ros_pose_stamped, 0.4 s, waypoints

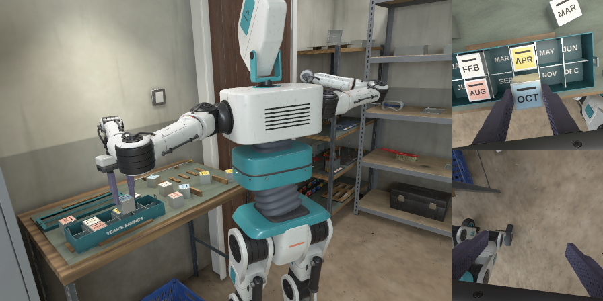R 288 -330 219, 0 0 -100, 0 -100 0, 128. L 150 525 125, -1 0 -100, 40 -92 0, 46. Base. Camera -864 523 566, 89 -34 -29, -37 -93 -6
right_pose: {position: {x: 0.2883, y: -0.3301, z: 0.2189}, orientation: {x: -1.000, y: 0.000, z: 0.000, w: 0.000}}
right_gripper: {position: 0.1280}
left_pose: {position: {x: 0.1505, y: 0.5246, z: 0.1252}, orientation: {x: 0.979, y: 0.202, z: -0.004, w: 0.002}}
left_gripper: {position: 0.0462}
base: {forward: 0.0000, left: 0.0000, turn_left: 0.000}

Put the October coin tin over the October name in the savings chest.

right_pose: {position: {x: 0.2883, y: -0.3302, z: 0.2189}, orientation: {x: -1.000, y: 0.000, z: 0.000, w: 0.000}}
left_pose: {position: {x: 0.1517, y: 0.5246, z: 0.0937}, orientation: {x: 0.979, y: 0.202, z: -0.003, w: 0.002}}
left_gripper: {position: 0.0372}
